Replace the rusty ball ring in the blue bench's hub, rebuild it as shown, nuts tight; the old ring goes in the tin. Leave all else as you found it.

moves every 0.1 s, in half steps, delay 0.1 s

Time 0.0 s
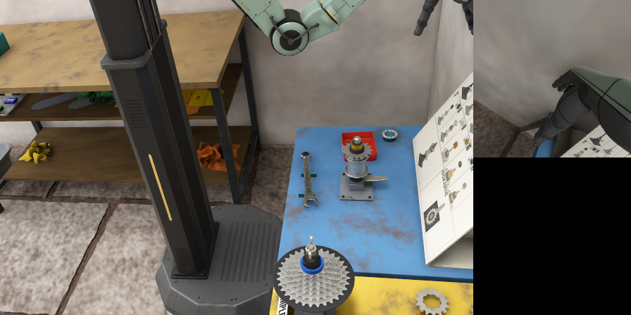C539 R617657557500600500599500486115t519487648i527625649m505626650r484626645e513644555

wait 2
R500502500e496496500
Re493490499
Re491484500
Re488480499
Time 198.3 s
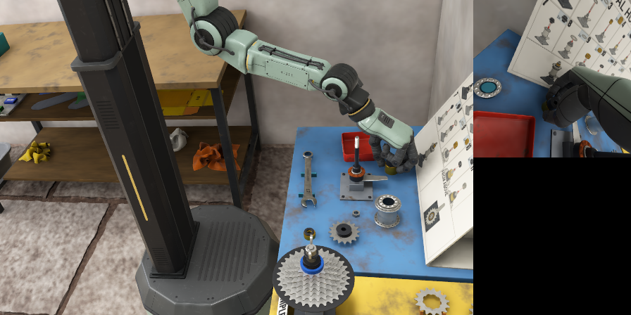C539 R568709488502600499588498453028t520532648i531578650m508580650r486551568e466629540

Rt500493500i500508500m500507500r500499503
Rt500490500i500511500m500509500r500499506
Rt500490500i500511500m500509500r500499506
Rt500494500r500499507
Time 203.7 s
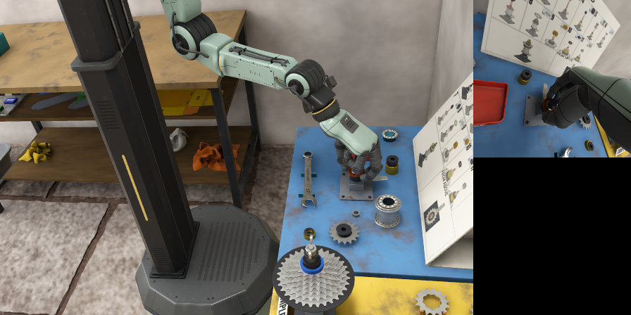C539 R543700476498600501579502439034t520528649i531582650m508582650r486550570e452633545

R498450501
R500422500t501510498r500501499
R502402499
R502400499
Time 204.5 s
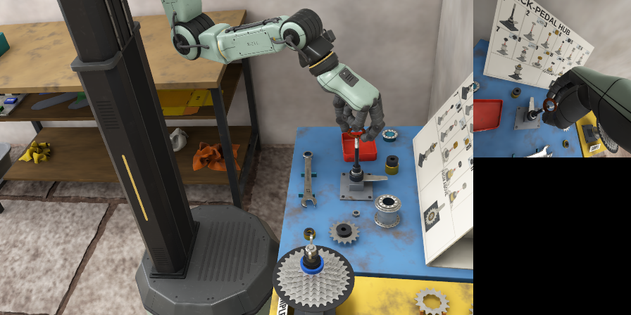C539 R544670477499600501579501439034t519528649i530581650m508582650r486551568e453633544

R517492583501514502500
R521498597500518500500
R520506599500518500500
R519520591500516500500
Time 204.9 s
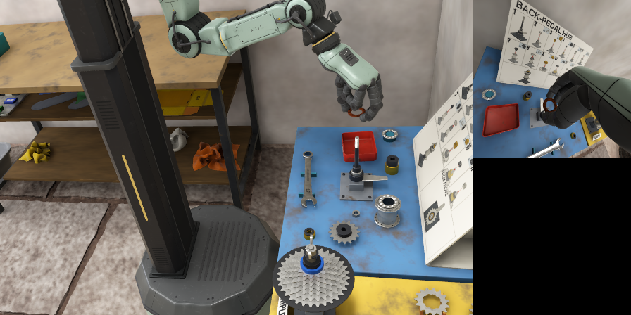C539 R547667494499600501572502431034t519528649i530581650m508582650r486551568e450634550

R516540581503514501500
R512560561503512501500
R509576540500508500500
R504568522
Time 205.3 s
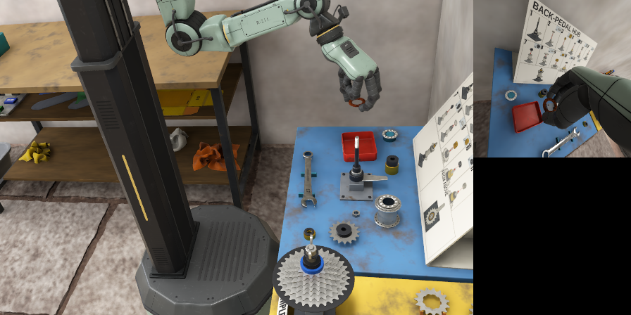C539 R551678512498600501563502422034t519528649i530581650m508582650r486551568e447634554

R502548508502500499500
R500526500
R500510500
R500502500
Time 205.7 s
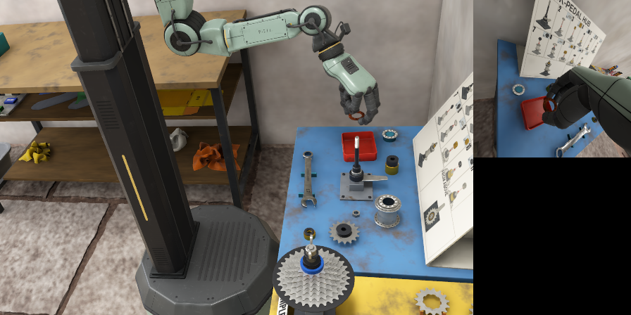C539 R551687514498600502562502422034t519528649i530581650m508582650r486551568e446634554

hold
hold
R500500500
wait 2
R498522501500502500500
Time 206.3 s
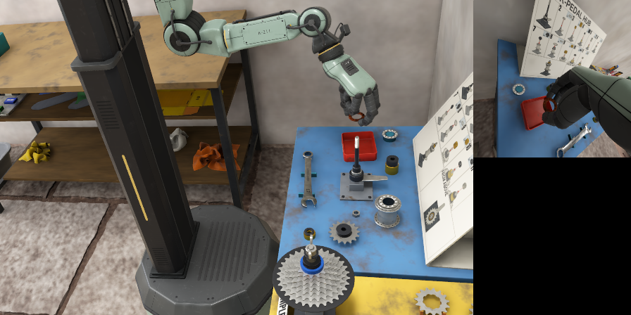C539 R551687514499600502562502422034t519528649i530581650m508582650r486551568e446634554

R498548501
R497572499500504500500
R497582499
R498568501
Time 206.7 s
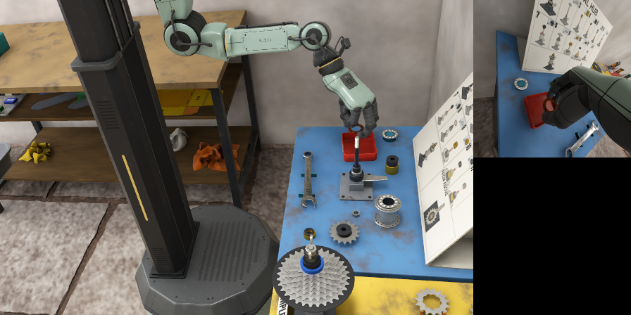C539 R550699514498600502561503420034t519528649i530581650m508582650r486551568e446634554

R498546501
R498530501
R498520501
hold
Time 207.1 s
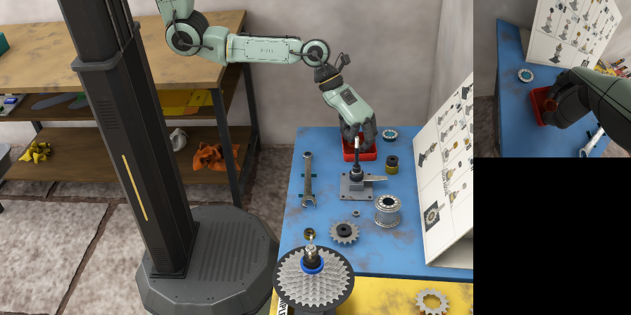C539 R550709514499600502561502420034t519528649i530581650m508582650r486551568e447634554

R500502500
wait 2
Rt500508498i499495499m501497499
Rt500503500i500498500m500499500
Rt500499500i500501500m500501500
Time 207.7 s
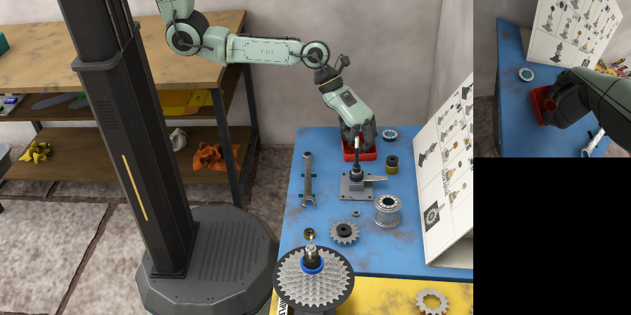C539 R550710514499600502561502420034t519528649i530581650m508582650r486551568e447634554

hold
Rt500499500i500501500m500501500
Ri500501500m500501500
Rt500497500i500503500m500503500
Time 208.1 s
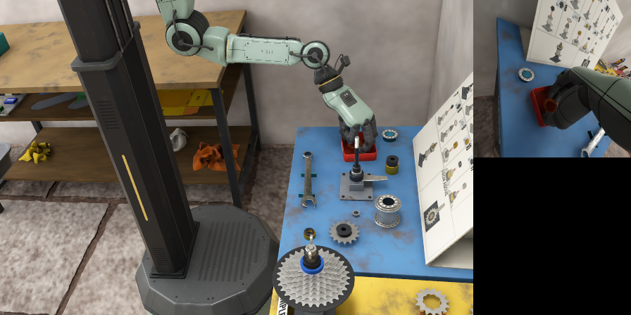C539 R550710514499600502561502420038t519526649i531583650m508583650r486551568e447634554

Rt500497500i500504500
Ri500502500
Rt500498500
R500496500
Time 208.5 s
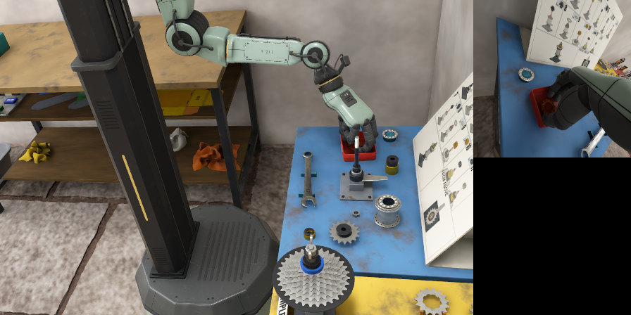C539 R550710514499600502561502420042t519524649i530586650m508586650r486551568e447634554

R500476500
R500452500i500501500m500501500r500499501
R500426500t500501500r500498506
R500404500t500502500r500497508
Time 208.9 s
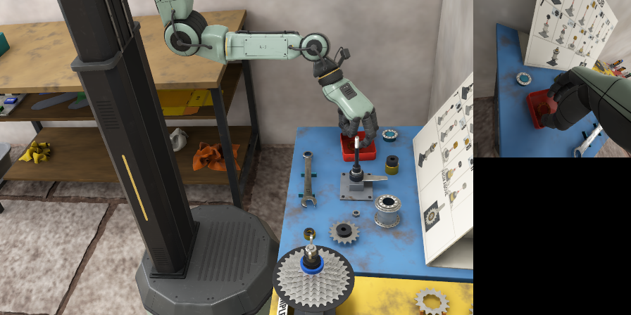C539 R550703514499600502561502420044t519523649i531586650m508586650r486551568e446634554

R503394501r500498508
R507396501r500499506
R517400503501502502500r500500504
R531410505
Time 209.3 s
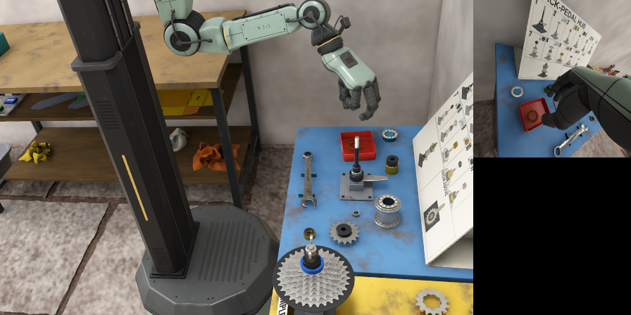C539 R551680514499600502560502420043t519525649i531586650m508587650r487548578e446634554

R548438507
R558470509500502500500r500500501
R562506512
R559538511500502500500
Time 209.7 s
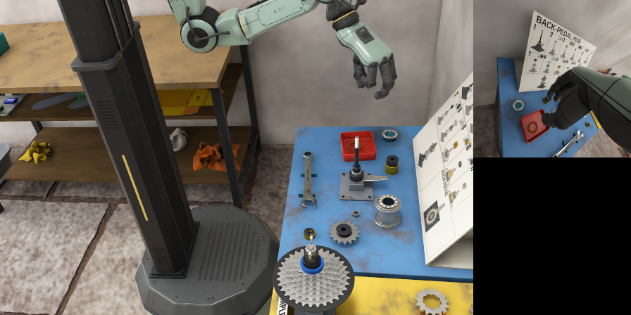C539 R562669516499600502559502419043t519525649i531586650m508587650r486548579e457633553

R546570506
R529592504
R513602503
R503598501
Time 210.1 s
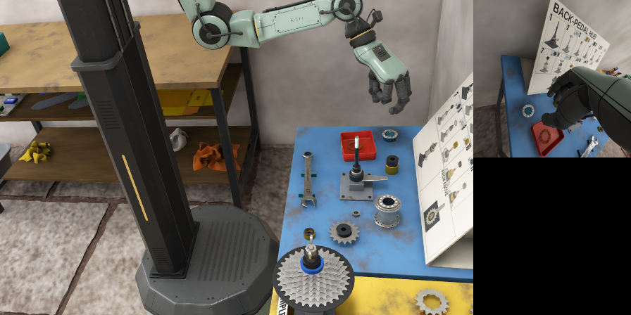C539 R571688518498600502558503419043t519525649i531587650m508587650r486548580e465631552

R498578501
R498552501
R500528500
R499512498
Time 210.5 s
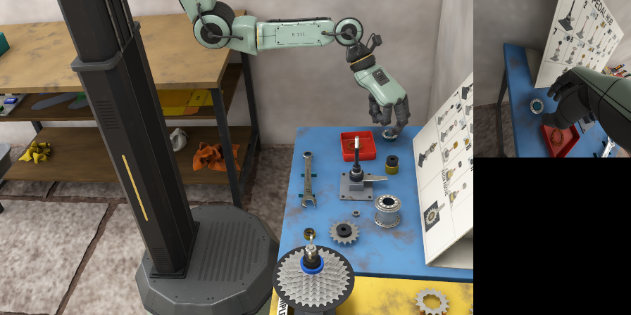C539 R571701518499600502559502419043t519525649i531587650m508587650r486548580e466630552

hold
hold
R498500501
hold
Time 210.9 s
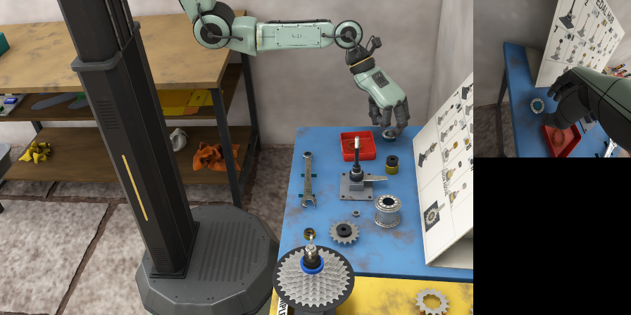C539 R571701518499600502558502419043t519525649i531587650m508587650r486548580e466631552

hold
hold
R514512511t500497500i500503500m500503500
R526524521t500495500i500505500m500505500
R521530519i500505500
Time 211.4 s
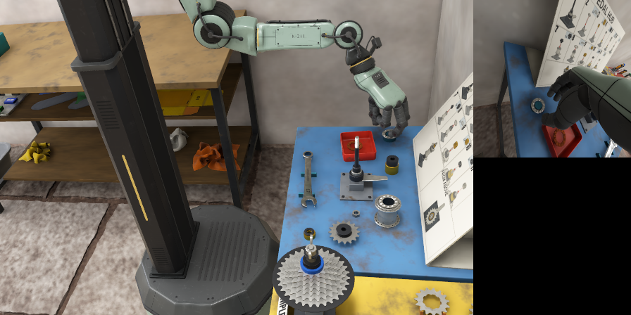C539 R572702519499600502558502419044t519525649i531587650m508587650r486548580e467630552

R511532508
R501528502
R500518500
R500508500
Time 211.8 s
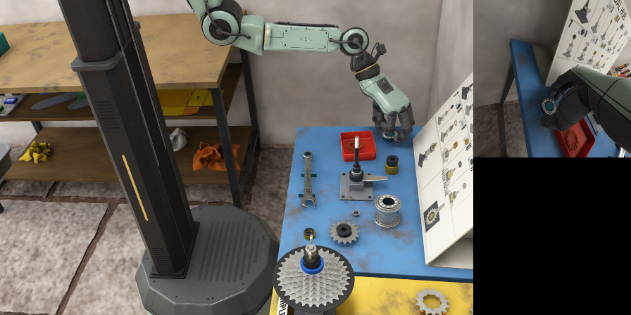C539 R575709521499600502558502419052t519520649i531592650m508592650r486548580e471629552

hold
hold
Rt500506500i500496500m500496500
Rt500509500i500493500m500493500
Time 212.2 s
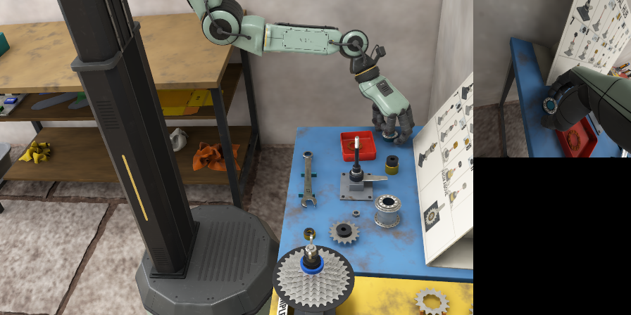C539 R575710521499600502558502419052t519520649i531592650m508592650r486548580e472629552

Rt500512500i500490500m500490500
Rt500505500i500489500
Rt500504500i500494500m500494500
Rt501502499i500499499m500499499
